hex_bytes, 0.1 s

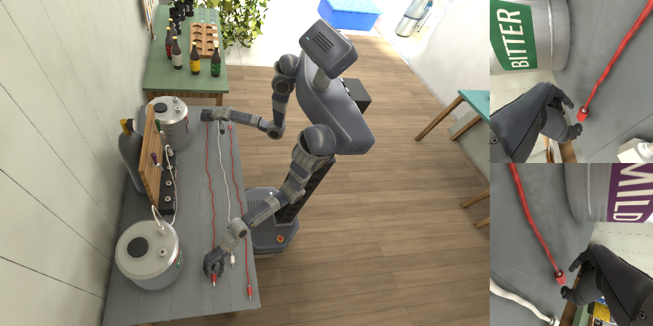R -98 1138 1167, -3 71 71, -99 8 -12, 19, tips 15 23 124, 15 71 125, 7 44 74, -10 40 66, -22 39 60. L 14 1138 227, 13 71 -69, 99 -7 11, 19, tips 15 -23 125, 15 -71 125, 7 -43 73, -10 -40 66, -22 -39 60. Base. Camera 1913, 10 80 59, 99 -13 0

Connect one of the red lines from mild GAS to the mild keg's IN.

82C805844800800800CD08008008008008008008008008008008008008008008008317FB83E800800800CBD800800800800800800800800800800800800800800800800800800
